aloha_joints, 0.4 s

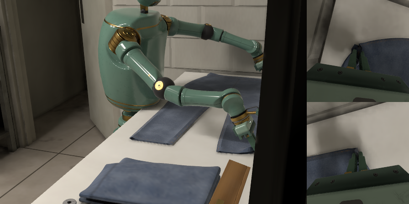R joints 62 27 -18 44 56 -76 12, 706 -426 17, 49 0 -87, 1 -100 0, 7. L joints 79 55 -87 54 102 -50 13, 644 515 19, 48 0 -88, 1 -100 0, 10. Torso joints 281. Base. Camera 872 -1827 700, -36 87 -33, 93 37 -4
[1.383, 0.960, -1.513, 0.944, 1.780, -0.881, 0.226, 0.09, 1.079, 0.463, -0.315, 0.760, 0.976, -1.327, 0.215, 0.06, 0.281, 0.000, 0.000, 0.000]

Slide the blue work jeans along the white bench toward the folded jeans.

[1.377, 0.953, -1.511, 0.945, 1.786, -0.881, 0.225, 0.04, 1.078, 0.452, -0.320, 0.754, 0.968, -1.322, 0.222, 0.07, 0.280, 0.000, 0.000, 0.000]
